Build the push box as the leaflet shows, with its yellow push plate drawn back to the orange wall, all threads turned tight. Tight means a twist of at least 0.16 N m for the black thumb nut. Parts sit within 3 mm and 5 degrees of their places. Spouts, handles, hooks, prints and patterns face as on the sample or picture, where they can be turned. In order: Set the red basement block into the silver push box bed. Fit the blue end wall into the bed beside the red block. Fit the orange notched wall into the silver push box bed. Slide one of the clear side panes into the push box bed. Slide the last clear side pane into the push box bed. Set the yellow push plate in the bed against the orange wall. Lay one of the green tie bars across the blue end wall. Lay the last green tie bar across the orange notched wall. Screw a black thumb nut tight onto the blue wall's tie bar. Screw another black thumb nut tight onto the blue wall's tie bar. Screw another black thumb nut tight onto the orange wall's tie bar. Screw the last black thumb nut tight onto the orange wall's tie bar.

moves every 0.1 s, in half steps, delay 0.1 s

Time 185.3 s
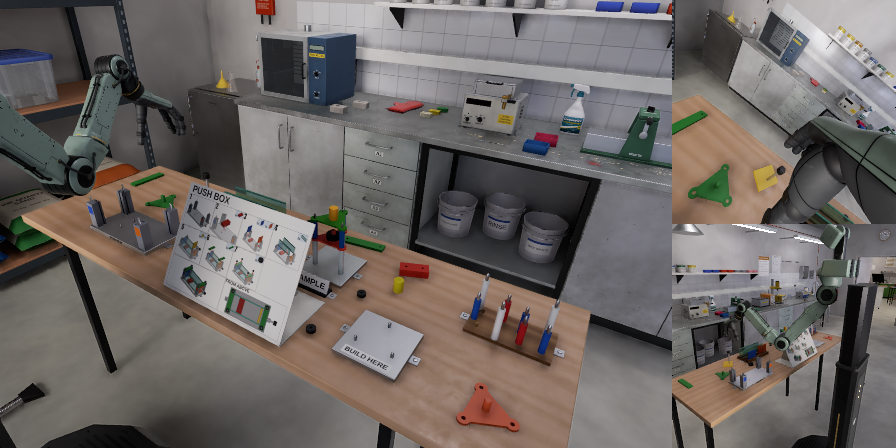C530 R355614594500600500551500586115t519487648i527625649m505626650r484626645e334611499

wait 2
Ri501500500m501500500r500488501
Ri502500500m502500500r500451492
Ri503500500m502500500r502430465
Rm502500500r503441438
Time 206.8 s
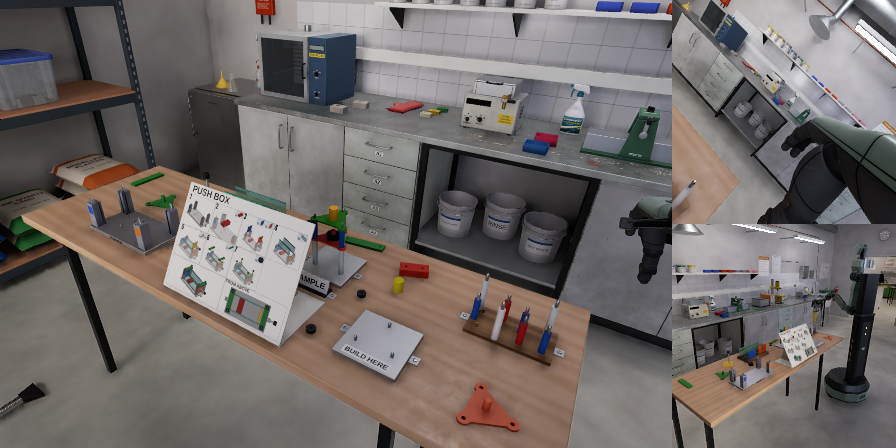C530 R654611429518595526528470591100t520497649i530616650m508616650r487548580e669618325

B563503553
B564504554
B564504555
B565504554
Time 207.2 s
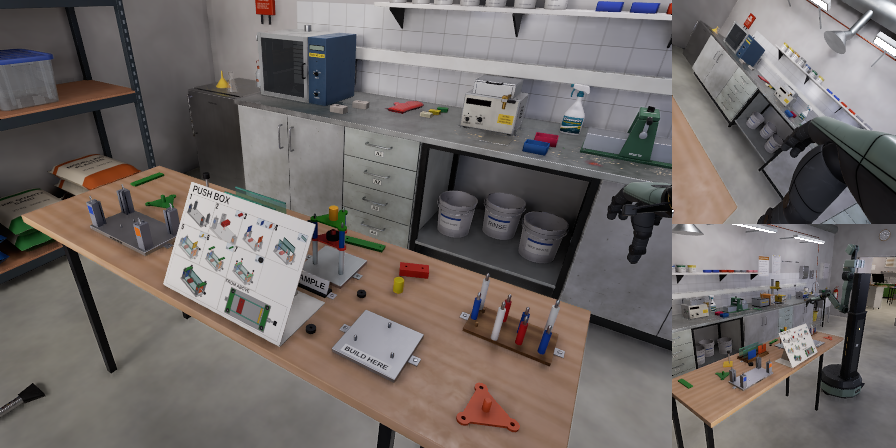C530 R656611446513595528512470595100t520497649i530616650m508616650r487548580e688618346

B565504554
B566504555
B566504555
B566504555
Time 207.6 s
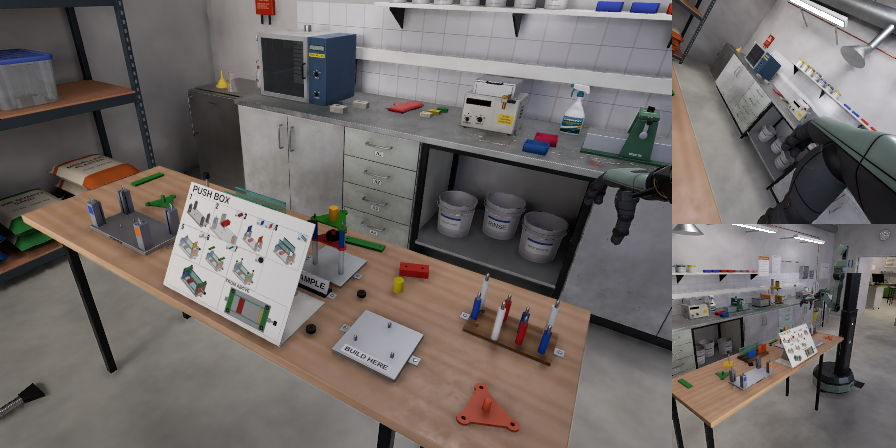C530 R655611462509595530498470595100t520497649i530616650m508616650r487548580e700618365

B566504555
B566504554
B566504553
B565503552
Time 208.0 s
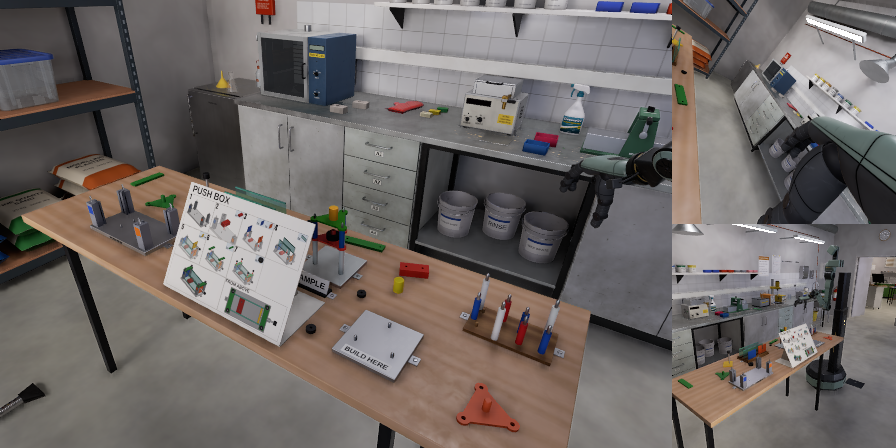C530 R650611481503595531478470593100t520497649i530616650m508616650r487548580e715618399

B563503551
B562503552
B561503551
B560503549
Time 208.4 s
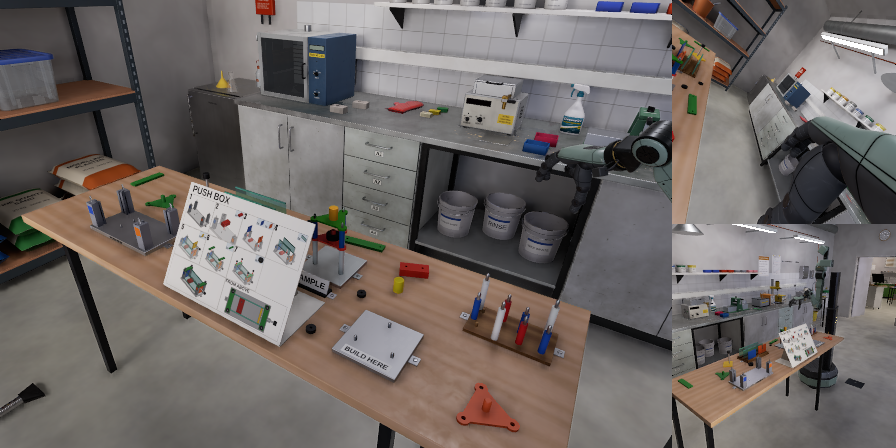C530 R643611497497595531463470588100t520497649i530616650m508616650r487548580e721618427

B558503547
B557503546
B555502544
B553502542
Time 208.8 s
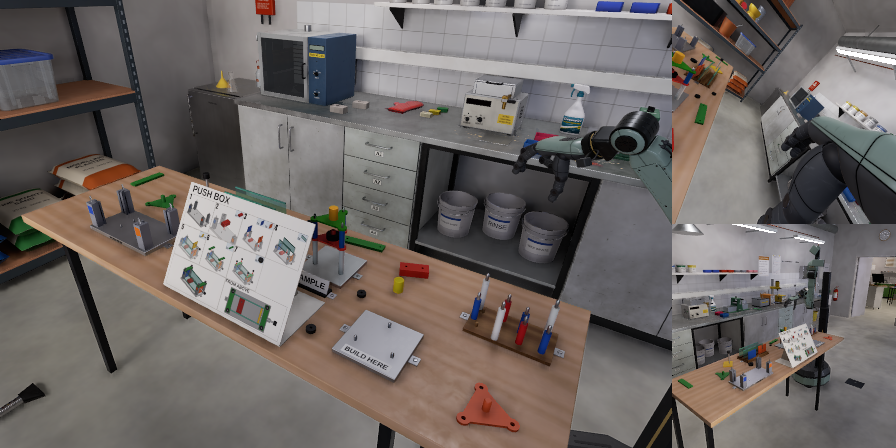C530 R634611510492595530450470581100t520497649i530616650m508616650r487548580e722618453

B550502541
R500500500 B548502539
B546502537
B543502535
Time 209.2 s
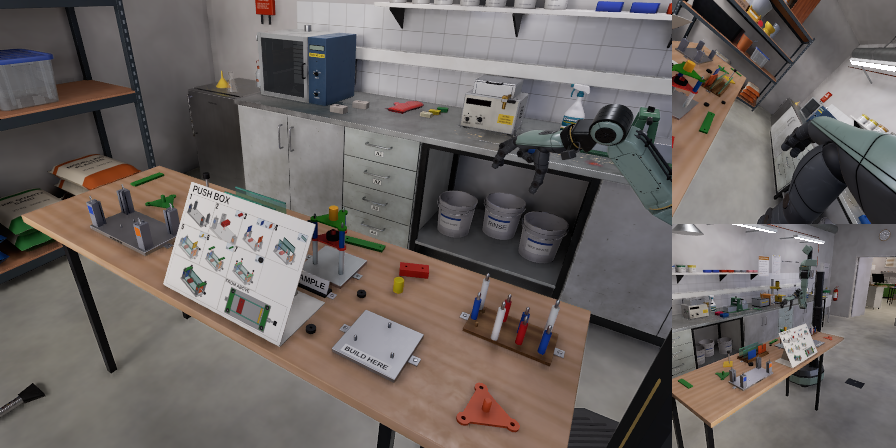C530 R624612521488595529439470574100t520497649i530616650m508616650r487548580e720618475

B540501532
B538501529
B535501528
B532501526
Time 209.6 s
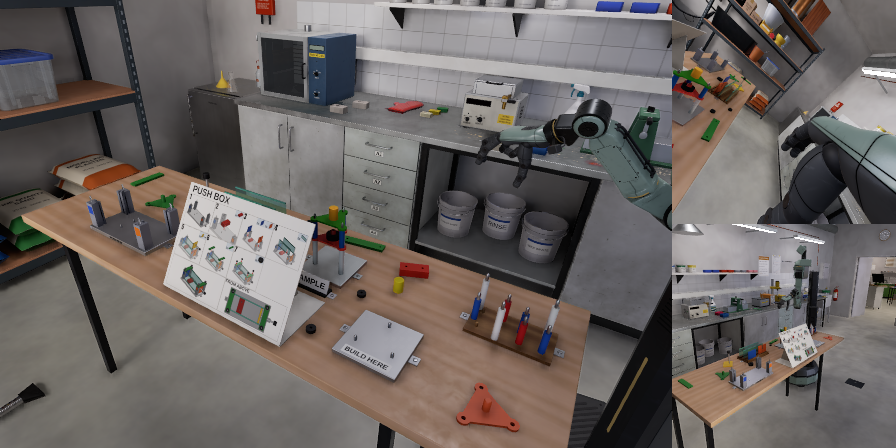C530 R616612528485595528432470567100t520497649i530616650m508616650r487548580e716618492

B529501522
B526500519
B523500516
R502500500 B519500516
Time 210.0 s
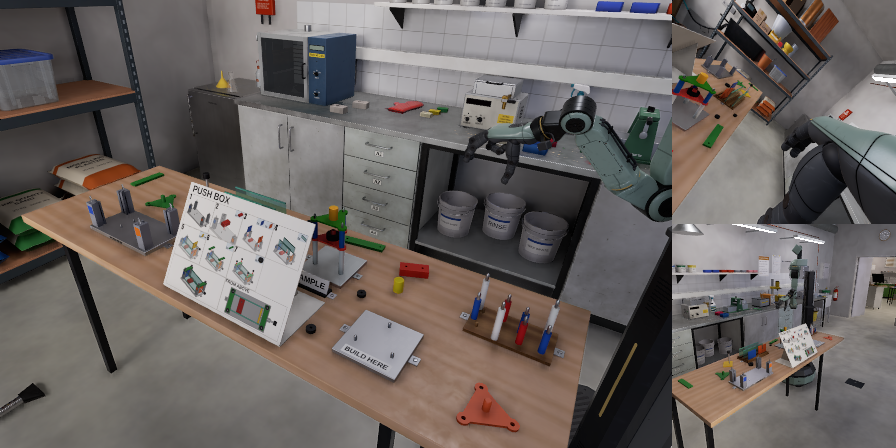C530 R610612532484595527428470562100t520497649i530616650m508616650r487548580e713618501

B516500514
B513500511
B510500509
B506500507
